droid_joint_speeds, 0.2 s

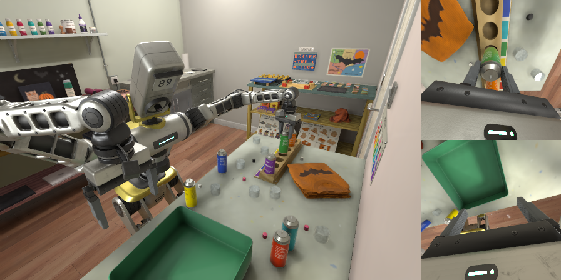R joints -10 134 33 101 -44 96 -150, 358 -298 312, 0 0 -100, 0 -100 0, 110. L joints 135 84 -123 83 -87 102 -103, 374 543 152, 0 -1 -100, -98 19 -1, 44. Torso joints 315. Base. Camera 718 -447 632, -58 68 -45, 77 64 -4

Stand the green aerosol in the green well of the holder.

[0.00, 0.00, 0.00, 0.00, 0.00, 0.00, 0.00, 0.00, -0.02, 0.01, -0.01, 0.02, 0.00, -0.03, 0.01, 0.75, 0.000, 0.000, 0.000, 0.00]
